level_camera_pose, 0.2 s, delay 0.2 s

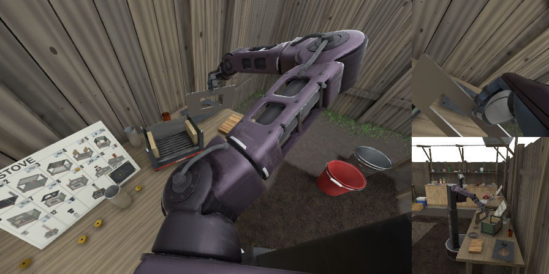R 30 308 594, -7 99 15, -44 -17 88, 0, tips 13 36 104, 19 45 105, 5 44 105, -9 36 47, -18 35 43. Base. Head -85 46. Camera 1373, 0 72 69, 100 0 0
R507577399493599515456483588000t500500500i500500500m500500500r500500500l500500500 B500500500 E500500

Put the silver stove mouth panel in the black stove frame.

Rt505537475i496479489m498480486 B486573500
